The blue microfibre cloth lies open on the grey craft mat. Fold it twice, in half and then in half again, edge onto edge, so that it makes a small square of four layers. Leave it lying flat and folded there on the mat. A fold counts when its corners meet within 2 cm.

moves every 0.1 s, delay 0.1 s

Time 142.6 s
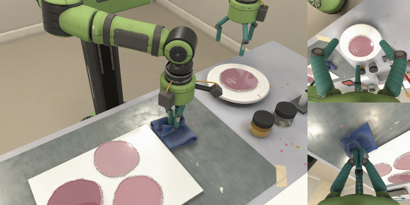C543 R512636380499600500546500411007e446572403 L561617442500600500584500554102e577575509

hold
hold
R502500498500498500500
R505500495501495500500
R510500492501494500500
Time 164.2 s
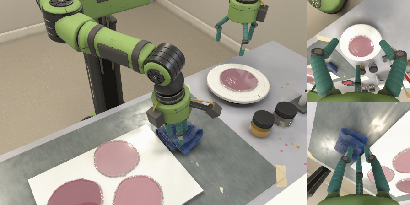C543 R513634368518598511523506403032e447576403 L561617442500600500584500554102e577575509

R502506498499496502500
R503511497499495503500
R503515497498496502500
R502516497
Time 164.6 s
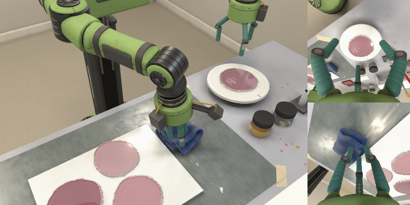C543 R514636367515598511526506404033e450576405 L561617442500600500584500554102e577575509

R501516497
R501513498
R500512499
R500508500
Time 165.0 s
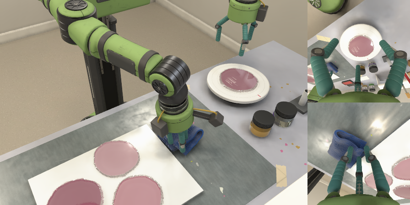C543 R514641367515598510527505404032e453579407 L561617442500600500584500554102e577575509

R500506500
hold
hold
hold
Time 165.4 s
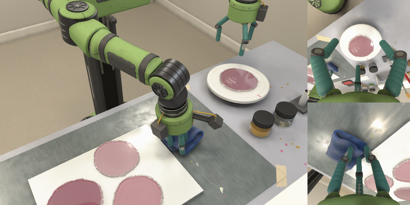C543 R514643367515598510527505404032e453580407 L561617442500600500584500554102e577575509

hold
R501502502500500501490
R503501503500500500490
R504501504500500500490
R505501505500500500490
R505501505500500500490
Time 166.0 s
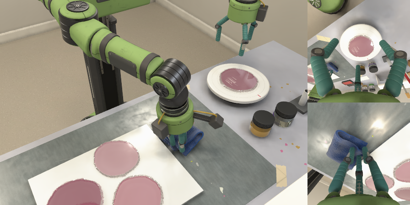C543 R515643367514598510527505404022e454580407 L561617442500600500584500554102e577575509

R505501505500500500493
R504500503500500500494
R503499502
R500495501
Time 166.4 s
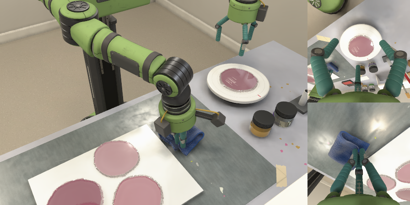C543 R516643369514599509527505404007e454580407 L561617442500600500584500554102e577575509

R498491502
R496487502500500501500
R495484503499500501500
R494485503499500502500
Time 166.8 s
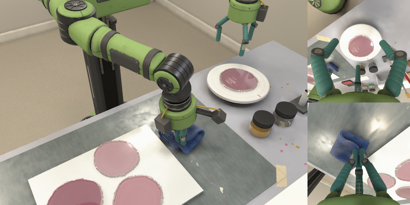C543 R516640369514599509527505404007e451578406 L561617442500600500584500554102e577575509

R495488503499500502500
R497493501499500502500
hold
hold
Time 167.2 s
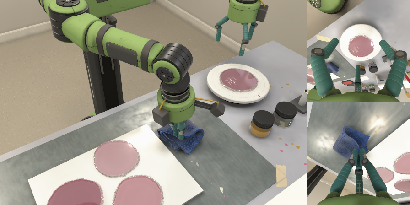C543 R514636370512599508527505404007e449576405 L561617442500600500584500554102e577575509

hold
R500499503
R500498507500500501500e496494498
R500497512499500502500
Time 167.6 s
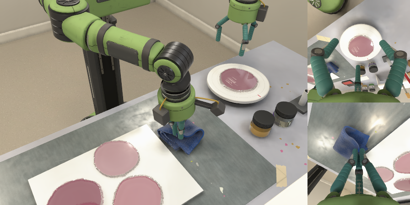C543 R514636371511599508527504404007e449576405 L561617442500600500584500554102e577575509

R500496515
R500497517499500502500
R500499516499500502500
R500502513
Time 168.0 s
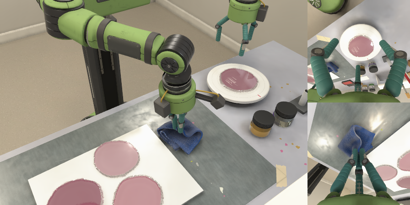C543 R514635375509599507527504404007e447574403 L561617442500600500584500554102e577575509

R501505508499500502500
R501508504
R502510501499500502500
R501509498
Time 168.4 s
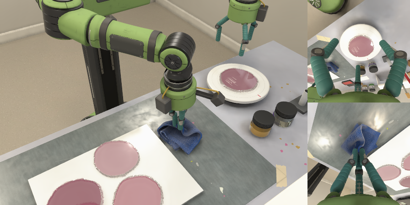C543 R515636378507600506527503404007e446573403 L561617442500600500584500554102e577575509

R501507497499500502508
R499505496
R498503496499500501519
R495501495
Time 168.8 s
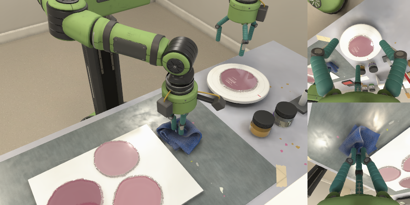C543 R515639377505600505527503404018e448575404 L561617442500600500584500554102e577575509

R494498494
R494493494
R497488496
R500485497
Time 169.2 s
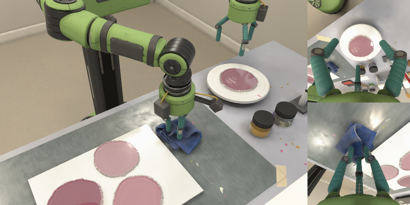C543 R513638375505600504527502404030e447574403 L561617442500600500584500554102e577575509

R503484496
R506486492500499499500
R509489488
R510494484500498499500
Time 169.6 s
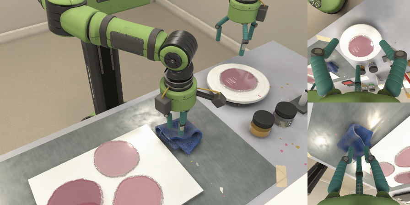C543 R514633373506600504528502404030e450572405 L561617442500600500584500554102e577575509

R511498482501497499500
R509501484501496498500
R507502488500496497500
Re520504516
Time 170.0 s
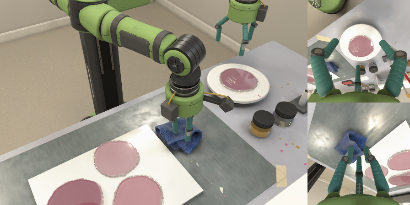C543 R517632368507600506531503405030e460574411 L561617442500600500584500554102e577575509

hold
hold
R500500500500500500500
hold
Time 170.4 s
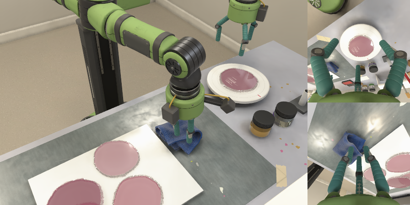C543 R518632367509599505532502405030e464575415 L561617442500600500584500554102e577575509

hold
R500501498500494496500
R501501497499488493503
R501502496498483490500
R503503496498481489500
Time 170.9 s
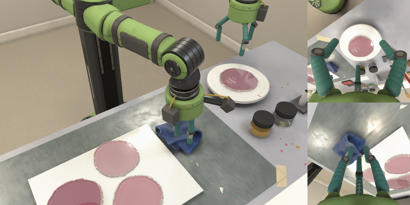C543 R518633367511599506537501407033e460574411 L562617442500600500584500554102e577575509

R504506496499482490500
R506508496499484491500
R506510495499487493500
R506512496499491495500
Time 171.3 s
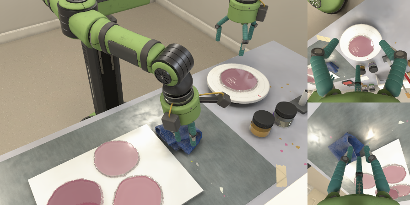C543 R519634365521597507555494417033e454576407 L561617442500600500584500554102e577575509

R504514497500494497500
R503516499
R502516501500499499500
R501517502
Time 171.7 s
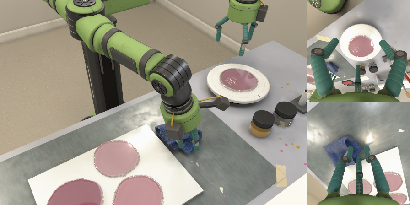C543 R520638364525596509562491422033e459579410 L561617442500600500584500554102e577575509

R499514501
R498511501
R499507501
hold
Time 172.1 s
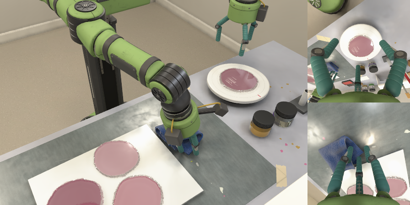C543 R520643365526596509561491422033e457581410 L561617442500600500584500554102e577575509

R500502500
hold
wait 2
R501501502500500500490
R501501503500500500479
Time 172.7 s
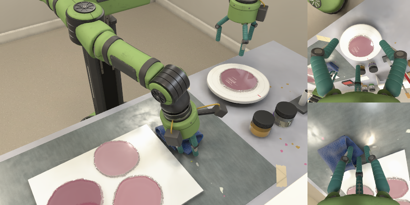C543 R520644365526596508561491422033e457582409 L561617442500600500584500554102e577575509

R501502504
R502501504500500500478
R502501505
R502500505
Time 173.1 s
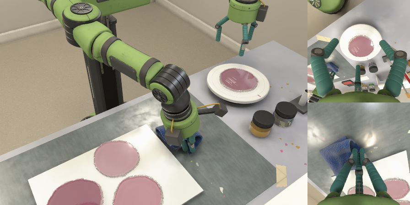C543 R521644366526596508561491422006e455582408 L561617442500600500584500554102e577575509

hold
R500498502
R499493502500500501500
R496488502500501502500
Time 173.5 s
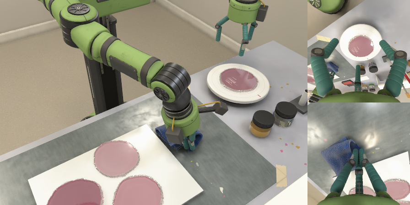C543 R521644367526596508561491422005e454582407 L561617442500600500584500554102e577575509

R493483503499502503500
R491481504499504504500
R492482504498505506500
R494485503498506507500
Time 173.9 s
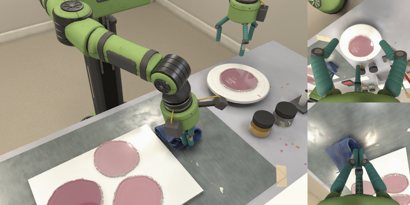C543 R520640368523597507560491421005e450578405 L561617442500600500584500554102e577575509

R497491502
hold
hold
hold
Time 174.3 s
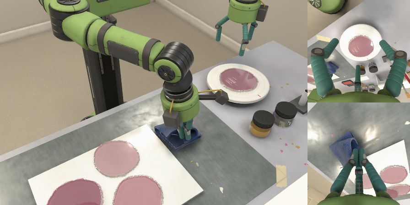C543 R518636369518598504557494418005e450576405 L562617442500600500584500554102e577575509

R498497502499501502500
R496494505499502504500
R493490509499503505500
R490487512500504506500
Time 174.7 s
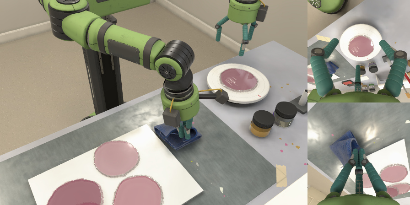C543 R518635369516599504556494417005e449575405 L561617442500600500584500554102e577575509

R487485516500504505500
R484484519500505505500
R482486522500506505500
R481488524500506505500
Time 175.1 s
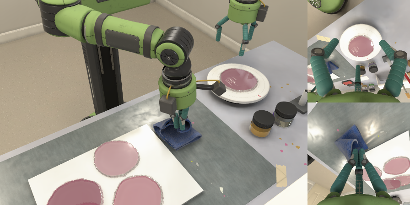C543 R514631374510599502552496415005e445571402 L561617442500600500584500554102e577575509

R481492525500507505500
R482495525500508505500
R483498523500510504500
R485500520500511504500
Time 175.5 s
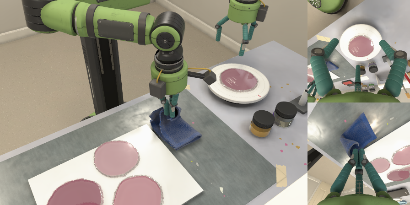C543 R508627382505600501546498411005e437567400 L561617442500600500584500554102e577575509

R488501515500511504500
R492501511500511504500
R496500507500508503500
hold
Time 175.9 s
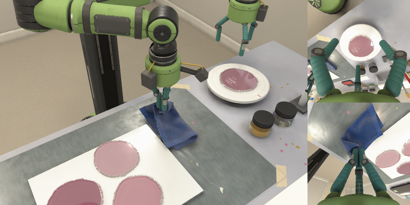C543 R503627388501600500533500406005e434566399 L561617442500600500584500554102e577575509

hold
R500500500500501500500
hold
hold
R500502500500503500500
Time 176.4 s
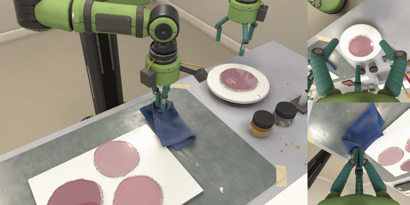C543 R503627388500600500531500405005e434566399 L561617442500600500584500554102e577575509

R499504501500506500500
R498507503500509500500
R498509504500510500500
R497512506500512500500
